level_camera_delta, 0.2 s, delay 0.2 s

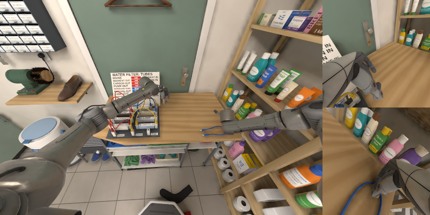R 488 679 474, 1 100 0, 95 -1 32, 0, tips 19 45 123, 19 59 124, 7 47 75, -11 44 67. L 49 524 634, 42 89 -19, -38 -2 -92, 20, tips 16 -25 122, 17 -76 124, 7 -47 80, -10 -44 72. Base. Head 3 43. Camera 1534, 0 69 73, 100 0 0

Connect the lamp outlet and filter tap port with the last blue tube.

R500494500500500500500t504529483i506473481m500500495r500501496 L500500500500500500501t500500500m500500500r499500500 B500500500
